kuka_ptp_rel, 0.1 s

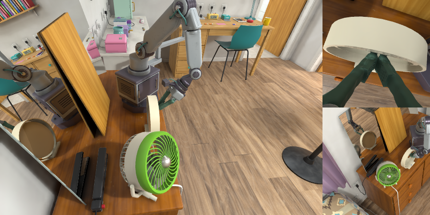R joints 5 39 126 -40 52 -16, 248 -132 175, -45 -47 -76, -72 69 1, 0. Camera 611 -640 676, -44 64 -63, 80 60 5

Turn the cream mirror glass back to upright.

PTP_REL {A1 0.47, A2 -0.29, A3 0.36, A4 -0.41, A5 -0.13, A6 -0.06}
